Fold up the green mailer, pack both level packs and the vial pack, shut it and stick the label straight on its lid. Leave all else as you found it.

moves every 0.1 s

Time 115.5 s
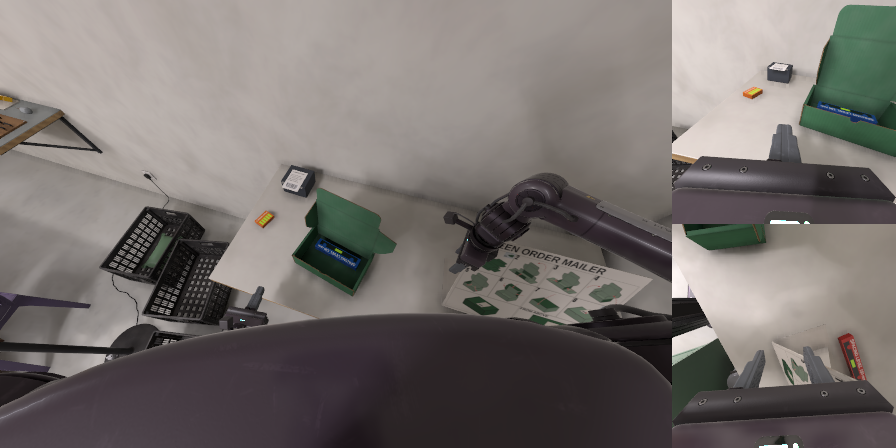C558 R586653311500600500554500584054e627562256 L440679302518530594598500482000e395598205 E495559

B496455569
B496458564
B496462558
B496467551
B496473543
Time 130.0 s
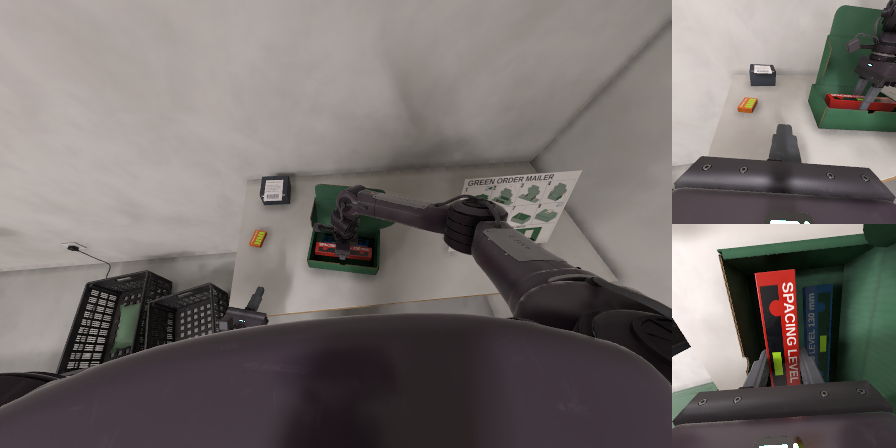C559 R507695337501600500513500599038e565592304 L441679301518530594598500482000e395598203 E495559

R503531497
R502522498
R501515499
R501507499
hold
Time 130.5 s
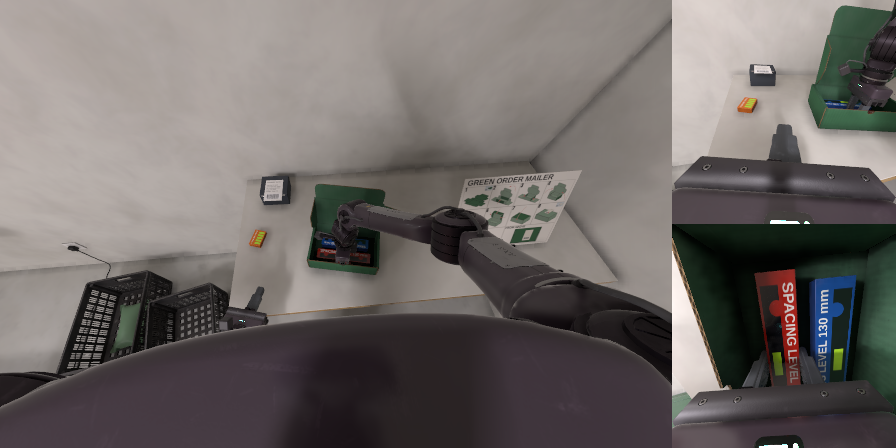C559 R507706337500600500513500599038e559596302 L441679301518530594598500482000e395598204 E495559

hold
R501500498500500500516 L501499499500500500540
L501499499500500500540
L501499499500500500540
L501499499500500500540
R501500499 L501499499500500500540
L501500499500500500540
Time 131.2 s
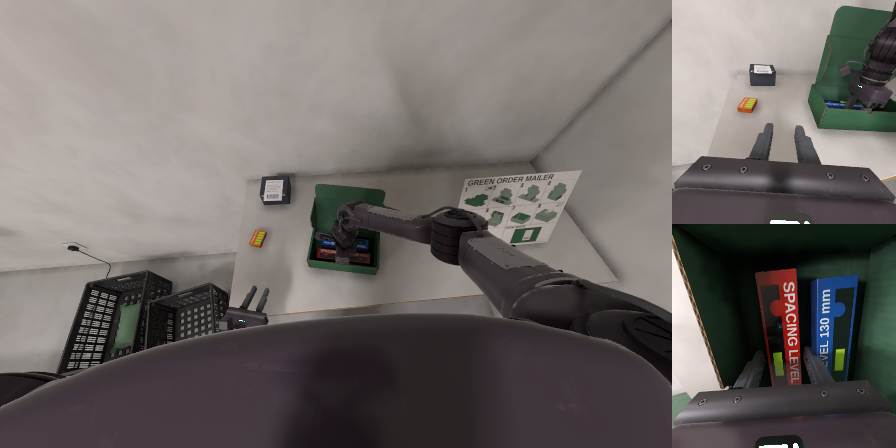C559 R507707337501600500513500599054e559597301 L441679301518531594598499482037e395598204 E495559

L501500499500500500526
hold
hold
hold
R501493499 L500499502499500501500
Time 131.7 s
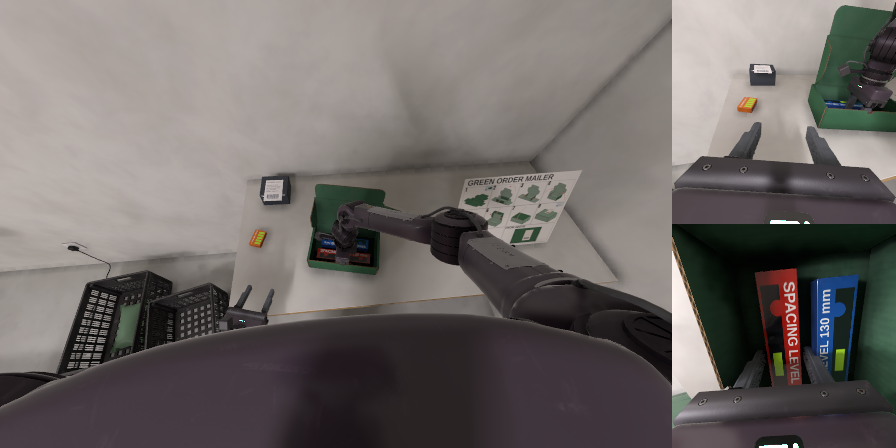C559 R507707337501600500513500599054e559597301 L441679301518531593598499482063e395598204 E495559

R501481499 L498500506498500501500
R501465500 L494501513495500501500
R501449500 L492502519492501501500
R505450496501504505500 L490503523490501502500
R512465488502511513500 L488503524490501502500
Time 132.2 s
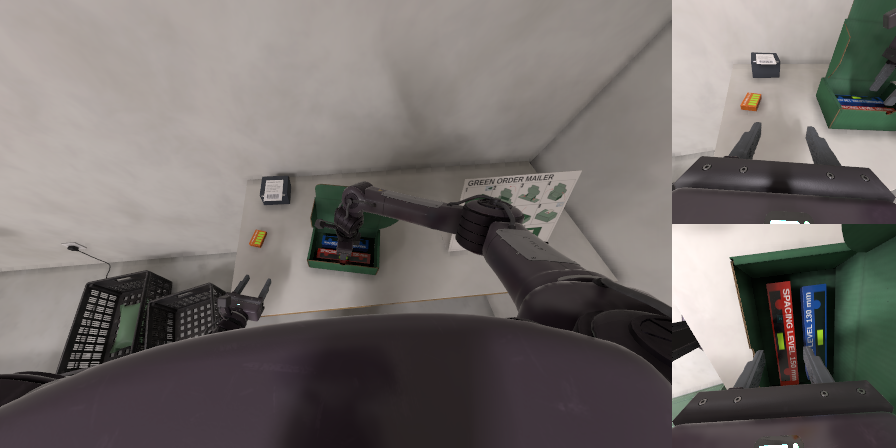C559 R509685336495600502518499598054e572591303 L436681311517543588598500481063e391596208 E495559

R519481482504516518500 L489502523490501502500
R522491481506519520500 L491502522490501502500
R522497481507519521500 L490502522490501502500
R521498482509519521500 L488502522490501502500
R521497483511519520500 L487503523490500502500
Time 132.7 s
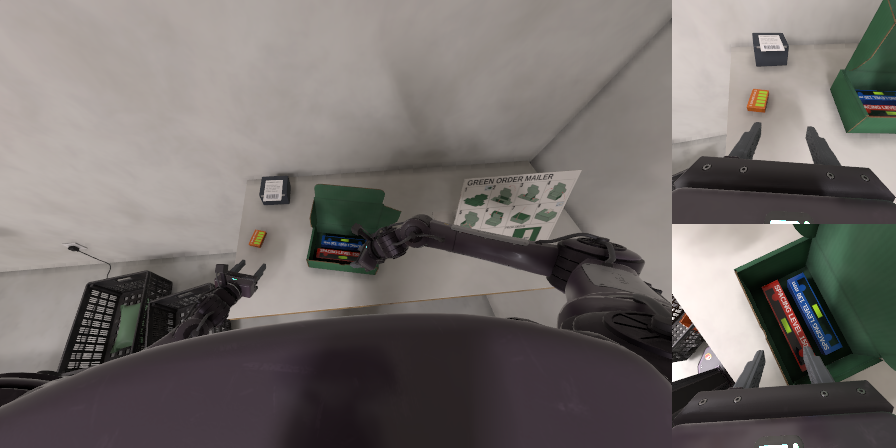C559 R519681326463590523551499586054e605589282 L429682324517560579598500479063e385595217 E495559

R522497483512519520500 L487503523490501502500
R523497484514519519500 L487502523490501502500
R524497484515519517500 L488503523489501502500
R525497485517519516500 L489503522489501502500
R527497484518520515500 L488502523490500502500
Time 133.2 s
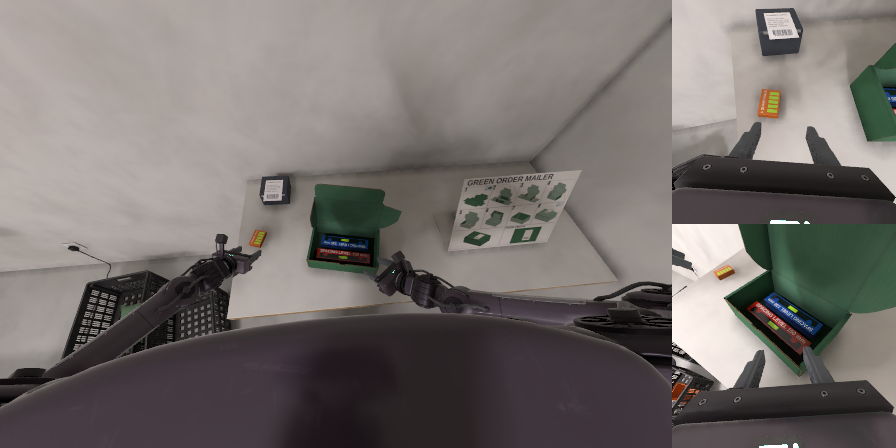C559 R532679318452564560578500562054e619584260 L423684337515574565598500478063e384596229 E495559

R528496484519520513500 L488502522490500502500
R528496483520519511500 L488502522490501502500
R526497483518518509500 L489502519491501502500
R521497486515514507500e483525483 L492501515493501502500
R513498490511509504500 L495500509495501501500
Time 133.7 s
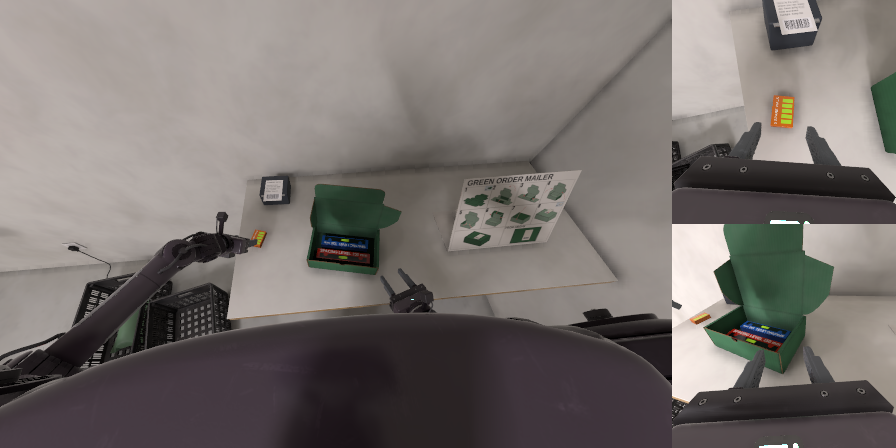C559 R545677311467533588594500535054e614595247 L417685348513584553597500477063e388600242 E495559

R505499495505504502500
L499499500
L500499499
hold
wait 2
R500501498
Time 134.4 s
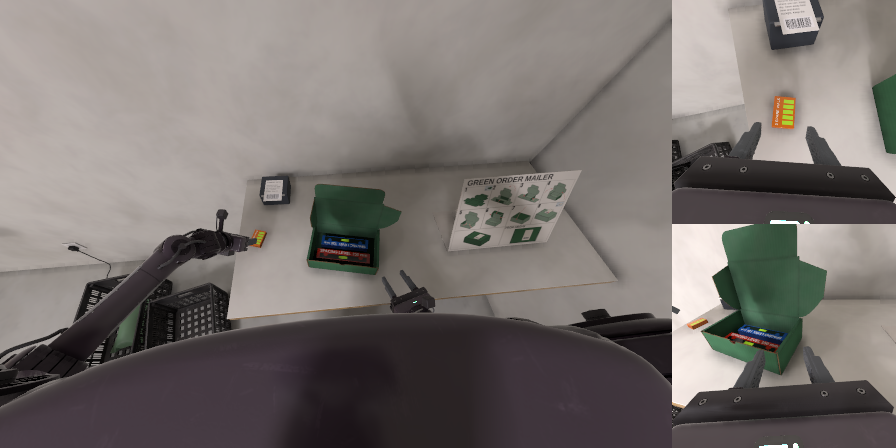C559 R545677310468531590594500533054e612597246 L417685349513585552597500477063e388600244 E495559

hold
hold
hold
L502509508
L504518518
L507525524
